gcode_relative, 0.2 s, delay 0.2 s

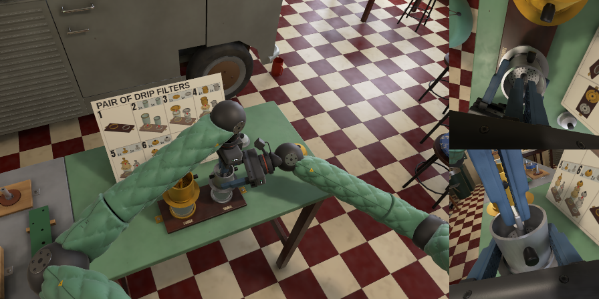R 714 156 121, 3 97 -26, 100 -3 0, 60. L 714 156 167, 0 0 -100, 98 21 0, 5. Base. Camera 178 324 945, 60 -19 -78, -23 -97 5

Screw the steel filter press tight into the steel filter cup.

T1 G91 G1 X0.0 Y0.0 Z0.0 A0.0 B0.0 C0.0 S45.9
T2 G91 G1 X0.0 Y0.0 Z0.0 A-0.1 B0.1 C-23.1 S0.0
